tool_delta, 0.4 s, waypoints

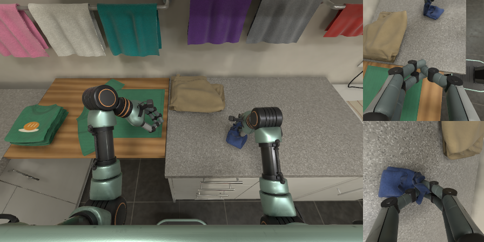R 263 607 412, 2 87 49, 14 -49 86, 0, tips 0 -11 144, 12 3 147, -12 4 146. L -89 510 359, 56 80 23, 11 20 -97, 0, tips 0 3 140, 12 -3 146, -12 3 142. Base. Head 0 54. Camera 833, 0 81 58, 100 0 0

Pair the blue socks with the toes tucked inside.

R502469493482501508500t500527484i500475485m500477487 L500500500500500500500t500505502i500502499m500489504 B500500500
